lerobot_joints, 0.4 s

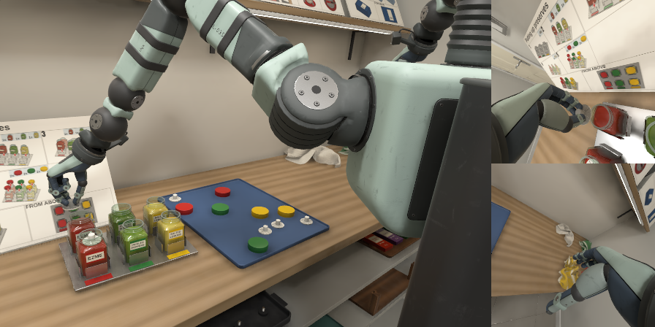R joints 153 25 62 115 66 -15 -3, 462 -103 396, 0 0 -100, 100 0 0, 81, tips 13 -10 103, 18 89 104, 3 90 105, -11 90 102. L joints 142 37 -50 106 9 8 31, 266 659 137, -1 0 -100, -3 -100 0, 5, tips 13 -29 104, 20 -47 105, 5 -46 105, -9 -36 47. Torso joints 770. Base. Camera -428 333 485, 94 -6 -33, -4 -100 7
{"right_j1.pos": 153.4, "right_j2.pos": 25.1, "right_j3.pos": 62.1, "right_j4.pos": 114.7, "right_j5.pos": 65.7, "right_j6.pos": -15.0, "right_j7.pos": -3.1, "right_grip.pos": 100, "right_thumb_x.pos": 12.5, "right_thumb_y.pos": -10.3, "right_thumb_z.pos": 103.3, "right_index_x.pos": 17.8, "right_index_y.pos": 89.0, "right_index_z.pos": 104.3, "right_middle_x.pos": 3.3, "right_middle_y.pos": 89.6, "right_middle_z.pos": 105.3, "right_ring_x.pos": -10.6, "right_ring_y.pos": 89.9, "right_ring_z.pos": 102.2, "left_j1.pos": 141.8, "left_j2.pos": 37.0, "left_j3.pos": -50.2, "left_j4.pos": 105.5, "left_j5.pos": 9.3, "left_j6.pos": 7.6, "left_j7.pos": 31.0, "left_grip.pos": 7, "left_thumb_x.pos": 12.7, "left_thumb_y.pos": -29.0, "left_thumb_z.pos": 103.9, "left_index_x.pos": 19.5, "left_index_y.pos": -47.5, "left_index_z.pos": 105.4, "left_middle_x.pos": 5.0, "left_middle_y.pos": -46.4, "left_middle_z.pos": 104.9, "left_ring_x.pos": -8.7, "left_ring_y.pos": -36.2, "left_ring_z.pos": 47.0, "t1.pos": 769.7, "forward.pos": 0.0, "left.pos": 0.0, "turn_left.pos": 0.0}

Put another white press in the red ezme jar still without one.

{"right_j1.pos": 153.3, "right_j2.pos": 25.1, "right_j3.pos": 62.0, "right_j4.pos": 114.7, "right_j5.pos": 65.7, "right_j6.pos": -15.0, "right_j7.pos": -3.2, "right_grip.pos": 100, "right_thumb_x.pos": 12.5, "right_thumb_y.pos": -10.3, "right_thumb_z.pos": 103.3, "right_index_x.pos": 17.8, "right_index_y.pos": 89.0, "right_index_z.pos": 104.3, "right_middle_x.pos": 3.3, "right_middle_y.pos": 89.6, "right_middle_z.pos": 105.3, "right_ring_x.pos": -10.6, "right_ring_y.pos": 89.9, "right_ring_z.pos": 102.2, "left_j1.pos": 140.2, "left_j2.pos": 37.0, "left_j3.pos": -47.8, "left_j4.pos": 105.6, "left_j5.pos": 10.6, "left_j6.pos": 8.2, "left_j7.pos": 32.5, "left_grip.pos": 0, "left_thumb_x.pos": 13.7, "left_thumb_y.pos": -38.4, "left_thumb_z.pos": 100.9, "left_index_x.pos": 18.4, "left_index_y.pos": -42.3, "left_index_z.pos": 103.3, "left_middle_x.pos": 4.5, "left_middle_y.pos": -42.7, "left_middle_z.pos": 103.4, "left_ring_x.pos": -8.7, "left_ring_y.pos": -35.4, "left_ring_z.pos": 47.6, "t1.pos": 769.7, "forward.pos": 0.1, "left.pos": 0.1, "turn_left.pos": 0.0}
